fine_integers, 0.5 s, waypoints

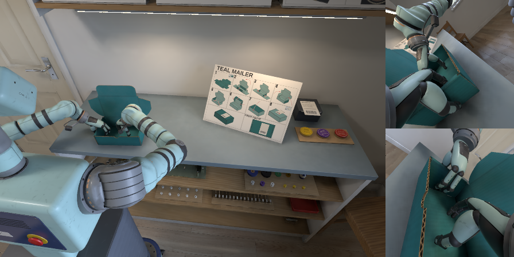R 513 5 14, 0 1 -100, 53 85 1, 51, tips 12 8 104, 18 69 105, 4 73 105. L 481 106 23, 1 -7 -100, -21 98 -7, 21, tips 12 -19 104, 18 -51 105, 3 -54 105. Base. Camera -208 -455 820, 70 10 -71, 13 -99 -1
51282,506,1450,-8680,-30192,-116,5118,1243,754,10411,1783,6939,10521,374,7326,10486,48065,10613,2287,-3322,31211,-1035,2093,1243,-1895,10386,1773,-5124,10480,334,-5373,10469,0,0,0

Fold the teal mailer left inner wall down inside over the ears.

51319,329,305,-8695,-30175,-18,5351,1279,736,10470,1784,7254,10594,368,7290,10465,48025,11498,2591,-3259,30689,-4449,0,1539,-4355,9658,1672,-3048,9593,408,-4249,9989,0,-6,-3
